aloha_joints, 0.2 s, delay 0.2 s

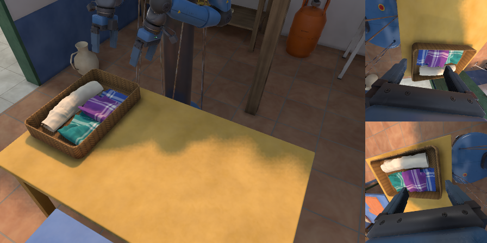R joints -35 -18 140 -10 -107 -60, 324 -95 213, 31 0 -95, -95 0 -31, 94. L joints -23 -22 141 6 -97 -67, 324 84 212, 30 -25 -92, 95 0 31, 94. Torso joints 763. Base. Camera 1043 638 810, -61 -32 -72, -47 88 2
[-0.407, -0.384, 2.461, 0.110, -1.696, -1.169, 1.00, -0.604, -0.312, 2.436, -0.183, -1.862, -1.044, 1.00, 0.763, 0.000, 0.000, 0.000]

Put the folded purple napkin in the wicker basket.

done
